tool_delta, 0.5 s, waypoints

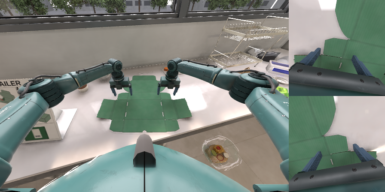R 150 455 470, -5 100 1, 100 5 0, 100. L -144 458 467, 5 100 0, 100 -5 1, 100. Base. Head 0 46. Camera 1324, 0 72 70, 100 0 0

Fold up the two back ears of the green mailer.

R501500501500500500500 L500499502500500500500 B500500500
